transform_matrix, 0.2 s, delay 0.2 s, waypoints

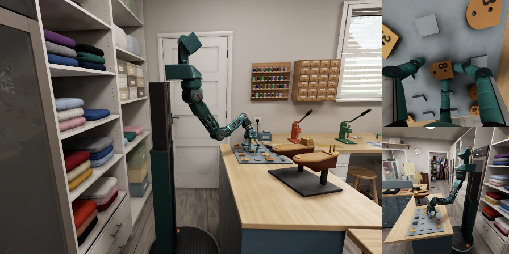R 497 232 946, -1 0 -100, -75 67 0, 56, tips 0 -56 153, 25 14 153, -22 12 153. Base. Camera 141 -1209 1433, -6 98 -21, 100 6 -2
matrix: -0.665 -0.747 -0.005 0.497 -0.747 0.665 -0.001 0.232 0.005 0.003 -1.000 0.946; gripper: 0.056; thumb: 0.000 -0.056 0.153; index: 0.025 0.014 0.153; middle: -0.022 0.012 0.153
base: 0.000 0.000 0.000

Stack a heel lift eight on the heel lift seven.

matrix: -0.665 -0.747 -0.004 0.497 -0.747 0.665 -0.001 0.232 0.003 0.002 -1.000 0.946; gripper: 0.037; thumb: 0.000 -0.039 0.153; index: 0.019 0.010 0.153; middle: -0.017 0.009 0.153
base: 0.000 0.000 -0.001
